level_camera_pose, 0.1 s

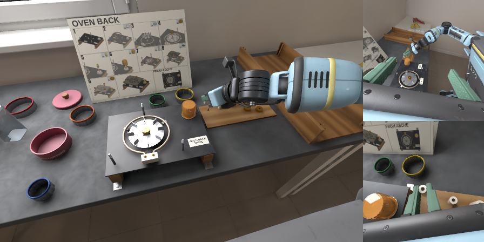R 92 406 471, -41 67 61, 83 1 55, 14. L -296 63 234, 92 33 24, 25 0 -97, 110. Base. Head -14 49. Camera 1283, 0 75 66, 100 0 0
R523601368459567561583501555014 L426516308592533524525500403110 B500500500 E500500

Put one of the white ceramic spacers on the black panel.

R512595368459568561583500555000 L426516309
